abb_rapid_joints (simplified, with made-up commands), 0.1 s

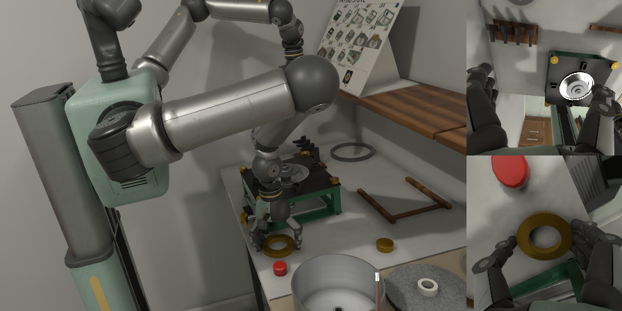R joints 103 16 -127 124 -56 -7 43, 362 -80 817, -1 0 -100, -86 50 0, 87, tips 0 -53 145, 23 49 146, 0 52 147, -23 51 146. L joints 137 29 -138 91 -69 39 -127, 576 270 1091, 0 0 -100, 4 -100 0, 126, tips 0 87 138, 23 -85 140, 0 -86 140, -23 -85 140. Torso joints 716. Base. Camera 191 -912 1448, 10 92 -38, 97 -18 -17
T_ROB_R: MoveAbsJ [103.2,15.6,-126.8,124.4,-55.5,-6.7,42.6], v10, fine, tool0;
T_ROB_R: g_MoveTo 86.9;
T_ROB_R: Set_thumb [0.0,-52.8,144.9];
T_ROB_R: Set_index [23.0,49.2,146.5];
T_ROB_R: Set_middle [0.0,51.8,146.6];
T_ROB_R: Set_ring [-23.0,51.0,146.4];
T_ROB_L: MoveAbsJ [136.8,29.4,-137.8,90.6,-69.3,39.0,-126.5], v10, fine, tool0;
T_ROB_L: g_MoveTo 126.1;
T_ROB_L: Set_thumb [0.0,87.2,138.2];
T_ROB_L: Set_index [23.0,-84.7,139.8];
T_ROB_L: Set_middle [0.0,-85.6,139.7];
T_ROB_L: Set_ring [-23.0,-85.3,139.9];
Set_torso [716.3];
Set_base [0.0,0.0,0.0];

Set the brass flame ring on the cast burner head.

T_ROB_R: MoveAbsJ [103.1,15.4,-126.8,124.3,-55.6,-6.8,42.7], v10, fine, tool0;
T_ROB_R: g_MoveTo 88.9;
T_ROB_R: Set_thumb [0.0,-53.2,145.4];
T_ROB_R: Set_index [23.0,43.8,146.5];
T_ROB_R: Set_middle [0.0,49.1,146.5];
T_ROB_R: Set_ring [-23.0,45.2,146.5];
T_ROB_L: g_MoveTo 125.8;
T_ROB_L: Set_thumb [0.0,87.1,138.3];
T_ROB_L: Set_index [23.0,-84.6,139.8];
T_ROB_L: Set_middle [0.0,-86.0,139.6];
T_ROB_L: Set_ring [-23.0,-85.4,139.9];
Set_base [0.1,0.0,0.0];
